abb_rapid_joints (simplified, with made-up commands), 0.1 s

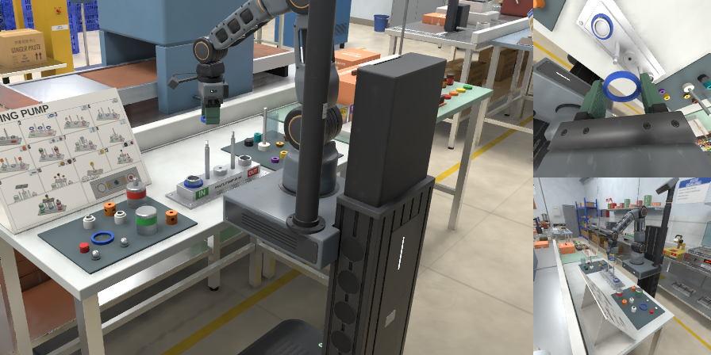R joints -8 -1 128 0 53 -49, 380 48 221, 0 1 -100, 84 -55 0, 52. Torso joints 510. Base. Camera -704 1056 730, 59 -69 -43, -75 -66 4
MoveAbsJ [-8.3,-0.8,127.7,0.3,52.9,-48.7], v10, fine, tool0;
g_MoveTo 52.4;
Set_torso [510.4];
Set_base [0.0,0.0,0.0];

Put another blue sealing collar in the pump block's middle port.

MoveAbsJ [-3.3,1.7,131.1,-0.3,47.0,-51.5], v300, fine, tool0;
g_MoveTo 47.8;
